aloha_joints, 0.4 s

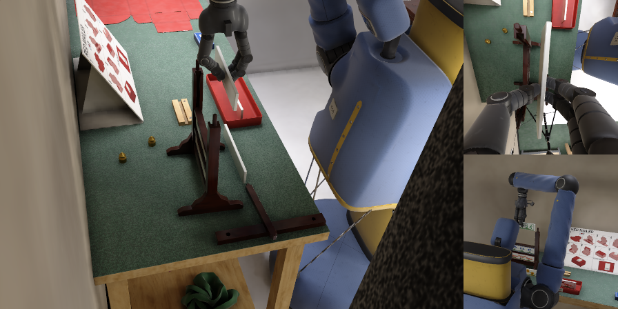R joints 158 6 -116 93 -73 71 -9, 558 108 345, -7 1 -100, -100 1 7, 2, tips 0 -11 176, 15 13 178, -15 13 178. Torso joints 321. Base. Camera 830 1099 1010, -22 -71 -67, -97 24 6
[2.764, 0.101, -2.027, 1.616, -1.269, 1.241, -0.155, 0.01, 0.000, -0.011, 0.176, 0.015, 0.013, 0.178, -0.015, 0.013, 0.178, 0.321, 0.000, 0.000, 0.000]

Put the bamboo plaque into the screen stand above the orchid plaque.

[2.793, 0.002, -2.168, 1.479, -1.269, 1.327, -0.292, 0.00, 0.000, 0.014, 0.162, 0.015, -0.008, 0.169, -0.015, -0.007, 0.169, 0.321, 0.000, 0.000, 0.000]
